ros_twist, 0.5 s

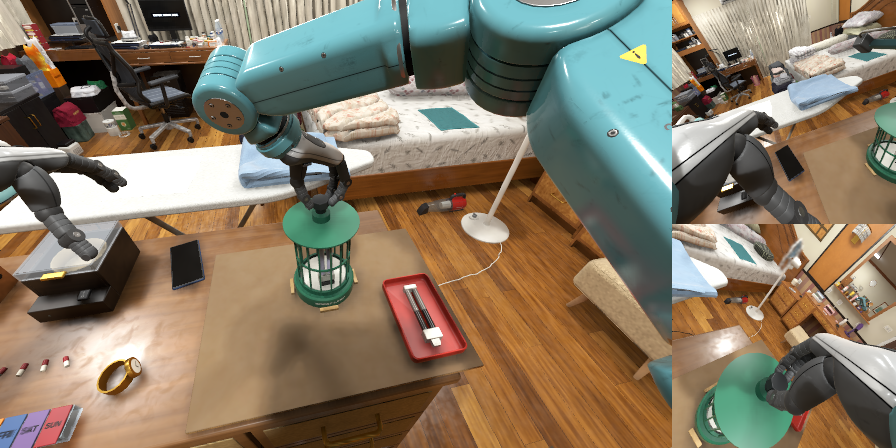R 528 -113 251, 0 -1 -100, 18 -98 1, 24, tips 16 28 124, 24 67 125, 6 66 125. L 511 181 302, 2 -39 -92, -100 -4 0, 96, tips 14 27 114, 21 -121 115, 4 -122 116. Base. Head -17 42. Camera 153 -25 537, 71 -22 -67, -30 -95 0

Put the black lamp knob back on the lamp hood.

right_twist: {linear: {x: 0.001, y: -0.001, z: 0.001}, angular: {x: 0.00, y: 0.00, z: 1.16}}
right_gripper: {position: 0.029}
right_thumb: {thumb_x: 0.000, thumb_y: -0.033, thumb_z: 0.008}
right_index: {index_x: 0.003, index_y: 0.020, index_z: 0.004}
right_middle: {middle_x: 0.000, middle_y: 0.017, middle_z: 0.004}
left_twist: {linear: {x: 0.000, y: 0.000, z: 0.000}, angular: {x: 0.00, y: 0.00, z: 0.00}}
left_gripper: {position: 0.096}
left_thumb: {thumb_x: 0.000, thumb_y: 0.000, thumb_z: 0.000}
left_index: {index_x: 0.000, index_y: 0.000, index_z: 0.000}
left_middle: {middle_x: 0.000, middle_y: 0.000, middle_z: 0.000}
cmd_vel: {linear: {x: 0.000, y: 0.000}, angular: {z: 0.000}}
head: {pan: 0.00, tilt: 0.00}
